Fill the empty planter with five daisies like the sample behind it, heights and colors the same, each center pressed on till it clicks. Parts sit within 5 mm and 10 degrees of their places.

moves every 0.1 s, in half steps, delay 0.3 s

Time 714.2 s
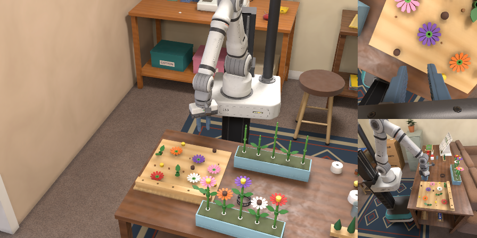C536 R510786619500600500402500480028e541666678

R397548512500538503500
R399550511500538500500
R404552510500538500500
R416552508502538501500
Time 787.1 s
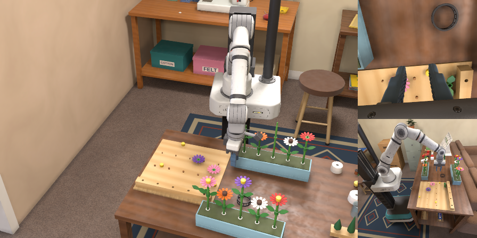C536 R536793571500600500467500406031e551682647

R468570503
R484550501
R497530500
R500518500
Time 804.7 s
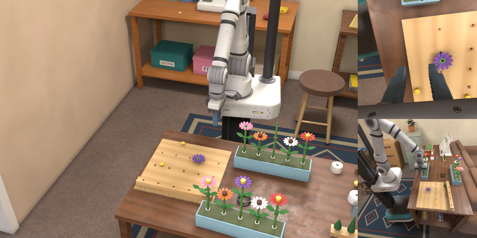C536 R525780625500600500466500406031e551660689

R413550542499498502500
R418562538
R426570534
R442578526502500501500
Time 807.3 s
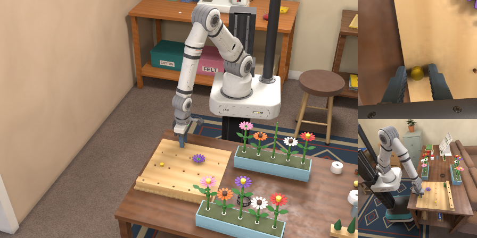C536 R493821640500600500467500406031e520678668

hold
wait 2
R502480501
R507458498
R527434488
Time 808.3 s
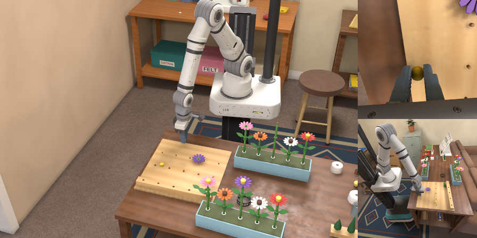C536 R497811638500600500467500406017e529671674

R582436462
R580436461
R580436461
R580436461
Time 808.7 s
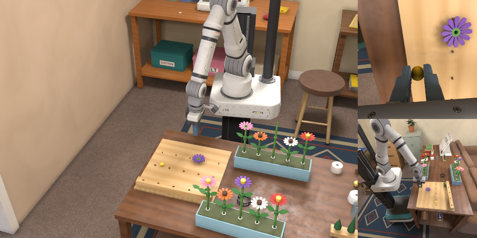C536 R512796631499600500467500406017e543664680

R582436462
R582436462
R582436459
R582438459
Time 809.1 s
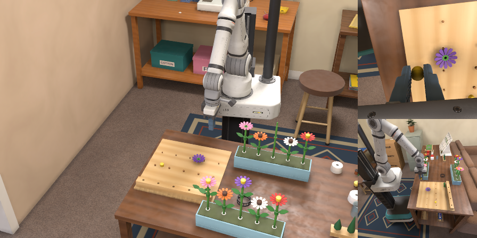C536 R529783623499600500467500406017e553660687

R579440462
R572448465
R564460469
R548480476
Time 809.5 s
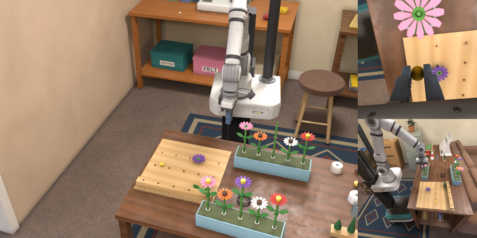C536 R548768614499600500467500406017e559659690

R532496484
R516506492
R505508496
R500506500
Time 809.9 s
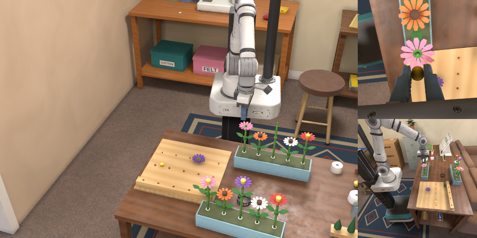C536 R558763609500600500467500406017e561659689

hold
hold
hold
R500516500
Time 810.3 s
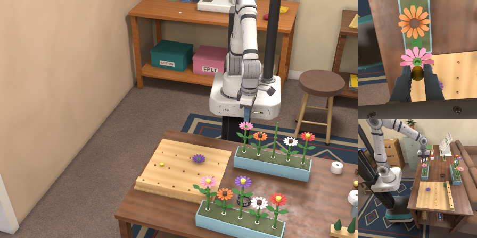C536 R559764608500600500467500406017e561659688

R499528502
R500532500
R500526500
R500522503
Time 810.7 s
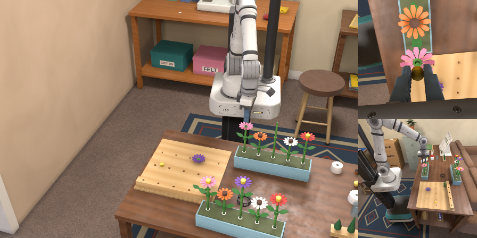C536 R559767608500600500467500406017e561660687

R499520502
R500518500
R500518500
R500518500
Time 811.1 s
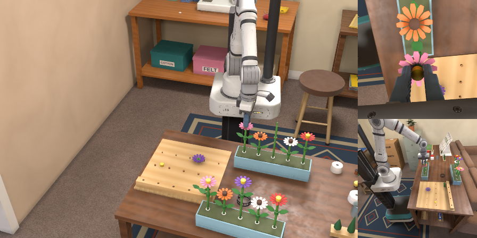C536 R559772608500600500467500406017e561661685

R500524500
hold
hold
R500516503
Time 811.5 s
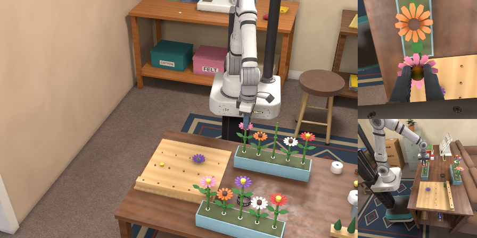C536 R559772608500600499467499406017e561661684

R500508503
R500504500
R500502500502500501510
R500502500502500501508
hold
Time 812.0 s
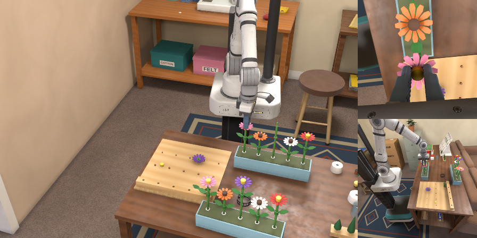C536 R559772608500600499467499406017e561661684

R499502502
hold
hold
hold
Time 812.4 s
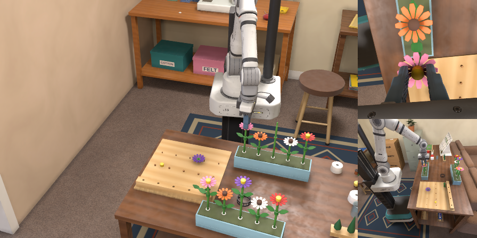C536 R559772608500600500467500406025e561661684

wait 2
R500482500
R498460499500500500540
R489446489500508500540
R475452476500516500540
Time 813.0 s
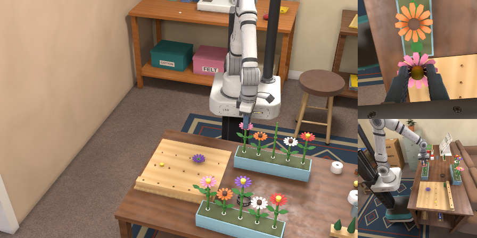C536 R559772608500600500467500406025e561661685

R460476460500526500540
R451502455500534500540
R448522453500538500540
R450530454500538500533
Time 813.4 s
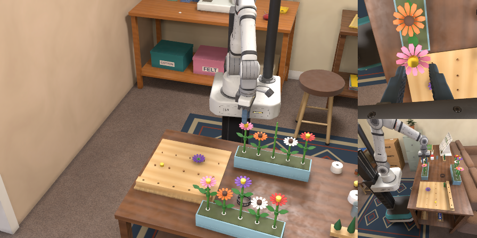C536 R554762604500600500457500410046e560660685

R452536454500538500500
R454538455500538500500
R453538456500538500500
R453538456499538502500
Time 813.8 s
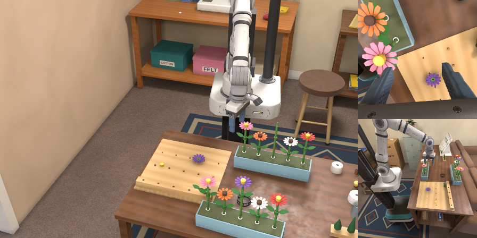C536 R545766595500600500437500422077e556665674

R453538456499538502500
R453538456499538502500
R453536456500538500500
R453538456500538500500
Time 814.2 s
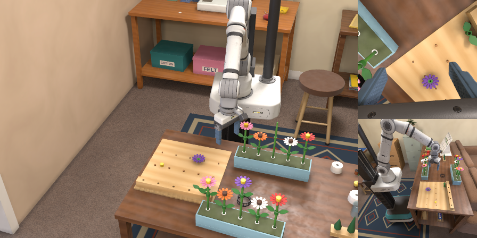C536 R534775585500600500416500446088e551671663

R453540456500538500500
R454542458499536502500
R458546460499536502500
R462550464500538500500
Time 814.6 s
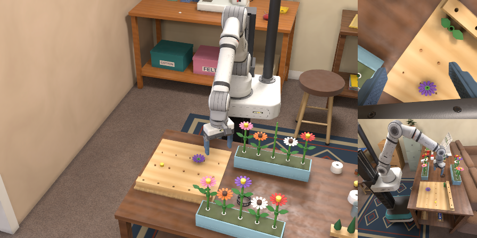C536 R525782577500600500405501467088e545679653

R464556468500538500500
R467560470499538502500
R474564475499538502500
R481564483500538500500
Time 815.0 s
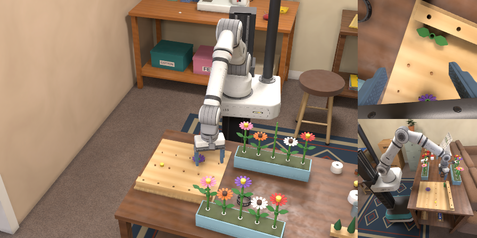C536 R517792569501600500400501494088e540689644

R489558489500538500500
R494544495499536502500
R498528499499530502500
R500518500500522500500
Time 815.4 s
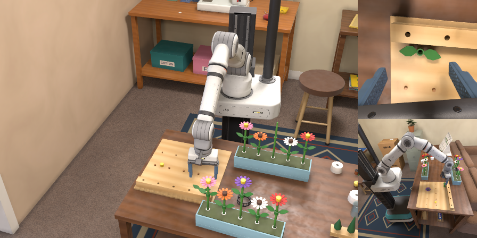C536 R511805564500600500402500522088e536698637

R500508500500512500500
hold
hold
hold
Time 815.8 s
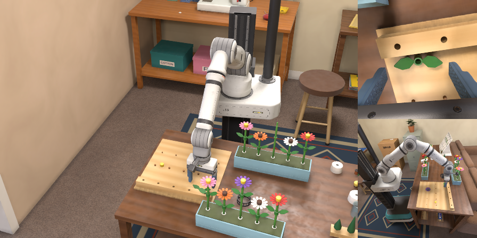C536 R511811563500600500408500540088e536700636

R497512498500496500500
R495522496500494500500
R496530499500494500500
R499528502500494500500
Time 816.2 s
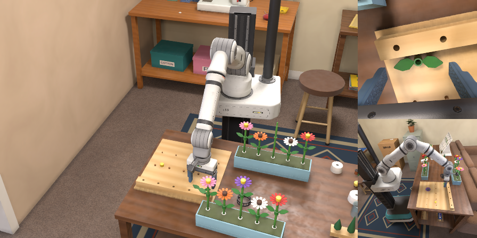C536 R511811563500600500409500541088e536700635

R502522501
R500514500500498500500
hold
hold
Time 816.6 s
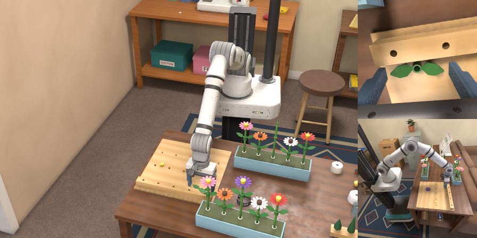C536 R510816563500600500407500537088e535704634

R500500500500500500488
hold
hold
hold
hold
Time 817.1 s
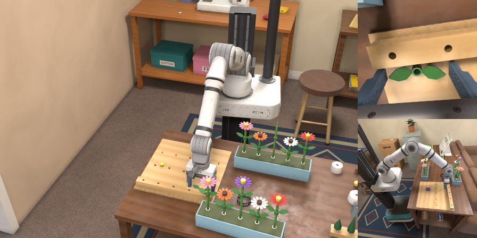C536 R510818563500600500407500536088e535704633

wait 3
R502490507
R504482511
R505488519
R507502523
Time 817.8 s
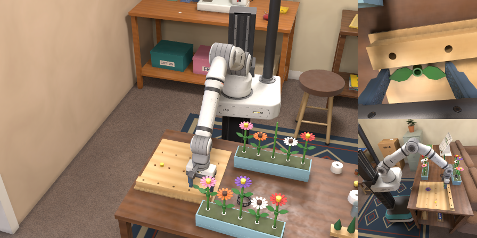C536 R510818563500600500407500536077e535704634

R507512518
R502512507500500500510
R500508500
hold
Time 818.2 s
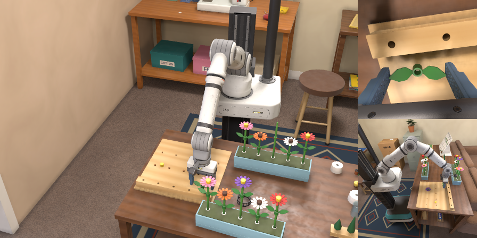C536 R512816567500600500407500536077e535700636

hold
hold
hold
R500484500
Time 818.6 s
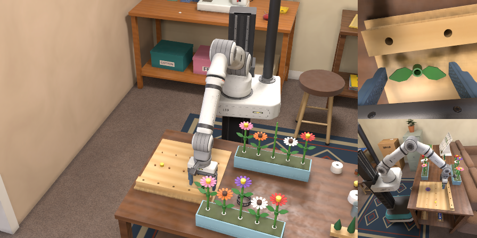C536 R512818567500600500407500536087e535701635

R500470500
R500468500
R500480500500498500500
R500490500500482500500
R500496500500464500460
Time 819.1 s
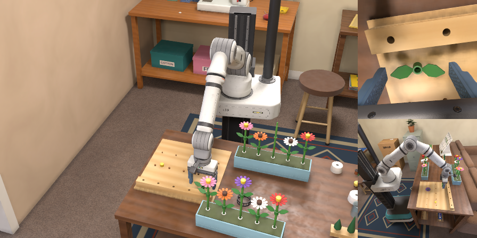C536 R512814567500600500407500536087e536699637

R502500501500440500460
R500500500500422500460
R500500500501414498460
R500500500500414497460
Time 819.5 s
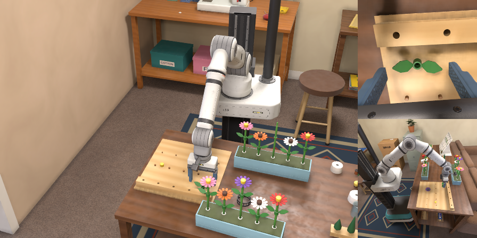C536 R512812567500600500402500519082e536698637

R500502500498414499462
R499500502500412500500
R500500500500412500500
R500500500498416499500
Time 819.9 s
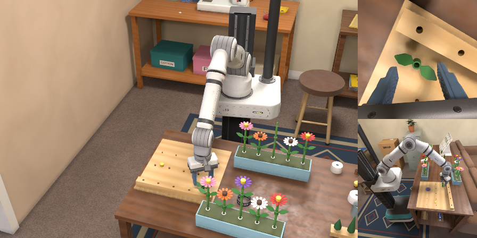C536 R512812567501600500408501460046e536698637

R500500500498430499500
R499500502500448500500
R500500500500472500500
hold
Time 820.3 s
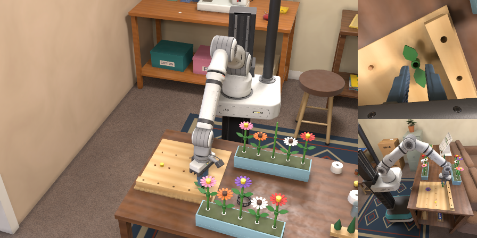C536 R512812567500600500453500412022e536698637

hold
hold
R502514504500502500503
R504528505
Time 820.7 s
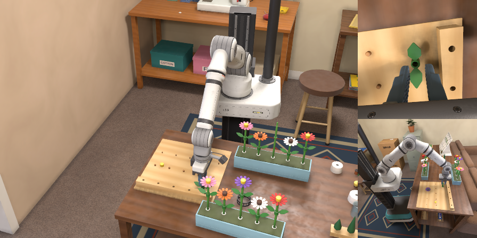C536 R512812567500600500464500407022e536698637

R505538504500504500500
R503538502
R502528501
R499516502500502500500
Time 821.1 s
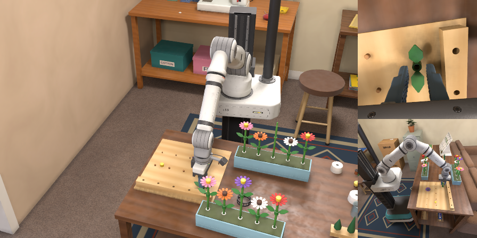C536 R512818568500600500462500408025e536700636

R500506500
R500502500
hold
R500500500500500500486
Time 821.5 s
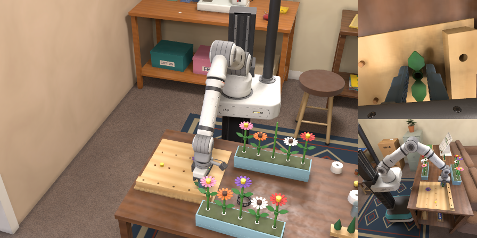C536 R512821568500600500461500408025e535702634

hold
hold
hold
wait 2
R499500502500500500495
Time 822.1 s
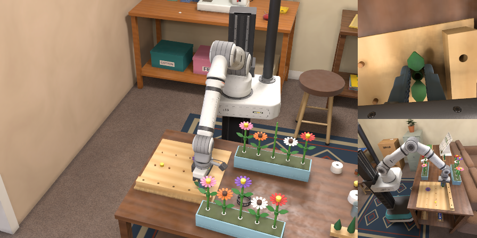C536 R512821568500600500461500408014e535702634

hold
R500500500
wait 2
R502478501
R508456503
R527430511
R549420518500498500500
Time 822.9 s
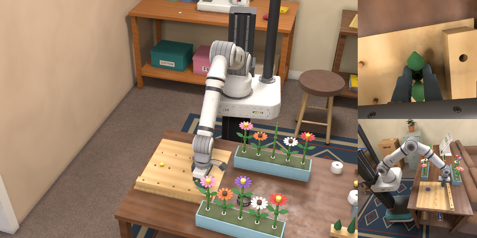C536 R512821568500600500461500408014e535702635

R569416522
R578422527502498501500
R582428528502498501500
R582428528
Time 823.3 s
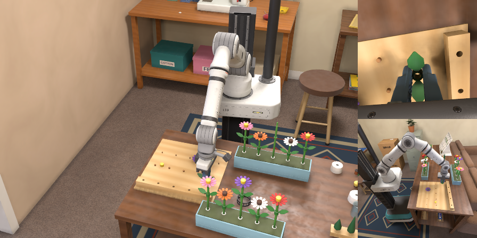C536 R521804571500600500462500408014e542690642

R581428529501498498500
R581428529
R582430528501496498500
R582428528
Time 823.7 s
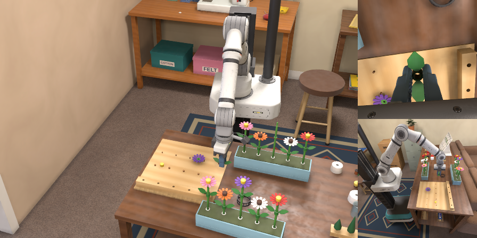C536 R536791576499600500463500407014e552679652

R582428528500498500500
R583428530500498500500
R584430529
R582430528501498498500
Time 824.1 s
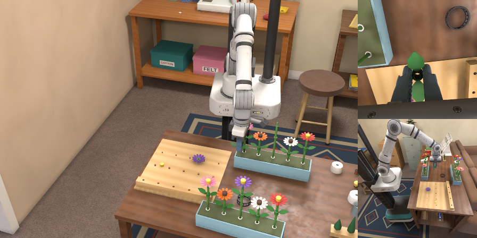C536 R553776582500600500465500406014e560670663

R581430526501498498500
R578434527
R567448524500498500500
R554466519500496500500
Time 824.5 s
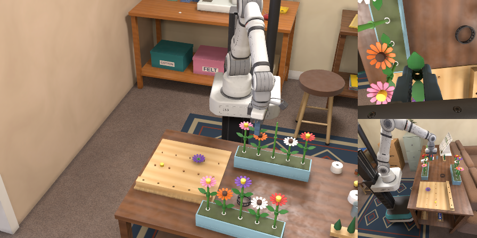C536 R573759588500600500466500406014e566665673

R536484512
R525498507
R514506505
R506508502
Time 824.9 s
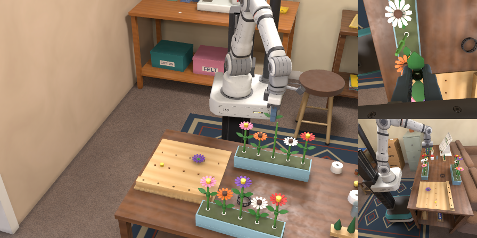C536 R584751592499600500468500405014e569663678

R502506501
hold
hold
hold
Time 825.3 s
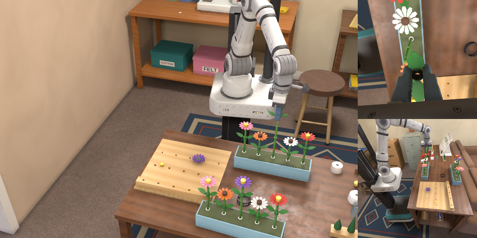C536 R586752593500600500468500405014e570663678

R503508512
R509516524
R509526527
R507532520
R504534511
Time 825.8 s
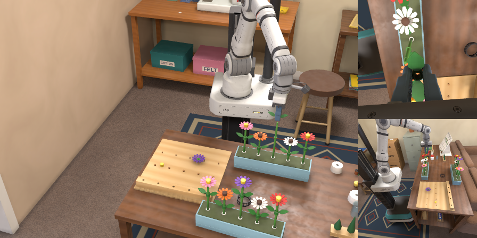C536 R587754594500600500468500405014e570663680

R502530504
R500528503
R500528500
R500524500
